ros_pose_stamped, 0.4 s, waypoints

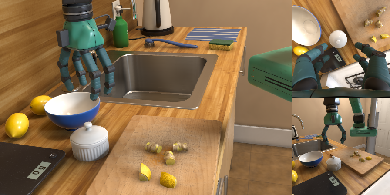R 217 580 173, 0 1 -100, -95 -32 0, 69, tips 18 -42 147, 18 42 146, -18 42 147, -18 -42 147. Camera -474 777 459, 82 -40 -41, -46 -88 -6
pose: {position: {x: 0.2170, y: 0.5801, z: 0.1726}, orientation: {x: -0.812, y: 0.583, z: 0.003, w: 0.002}}
gripper: {position: 0.0689}
thumb: {thumb_x: 0.0185, thumb_y: -0.0425, thumb_z: 0.1467}
index: {index_x: 0.0184, index_y: 0.0424, index_z: 0.1465}
middle: {middle_x: -0.0184, middle_y: 0.0420, middle_z: 0.1468}
ring: {ring_x: -0.0184, ring_y: -0.0418, ring_z: 0.1468}

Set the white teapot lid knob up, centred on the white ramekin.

pose: {position: {x: 0.2154, y: 0.5732, z: 0.1826}, orientation: {x: -0.812, y: 0.583, z: 0.002, w: 0.000}}
gripper: {position: 0.0700}
thumb: {thumb_x: 0.0185, thumb_y: -0.0434, thumb_z: 0.1465}
index: {index_x: 0.0184, index_y: 0.0428, index_z: 0.1465}
middle: {middle_x: -0.0184, middle_y: 0.0426, middle_z: 0.1471}
ring: {ring_x: -0.0184, ring_y: -0.0424, ring_z: 0.1471}
